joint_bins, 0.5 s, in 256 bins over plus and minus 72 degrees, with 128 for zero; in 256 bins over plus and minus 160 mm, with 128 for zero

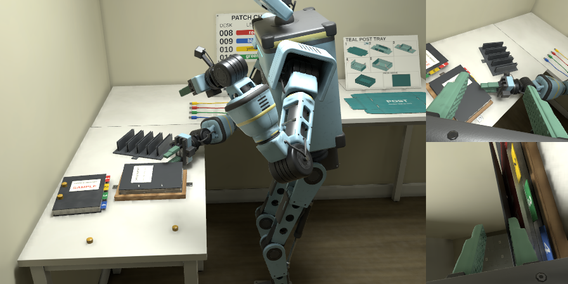R joints 30 3 -53 82 -139 6 64, 466 161 917, 59 81 -5, 0 -6 -100, 30. L joints 26 56 30 127 -72 88 -8, 353 326 1248, 51 -72 -47, -79 -61 8, 70. Torso joints 507. Base. Camera 317 1637 1692, -1 -90 -43, -100 3 -2

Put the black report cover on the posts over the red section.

119 135 136 144 126 139 126 81 113 133 122 122 109 133 136 137 128 128 128 128
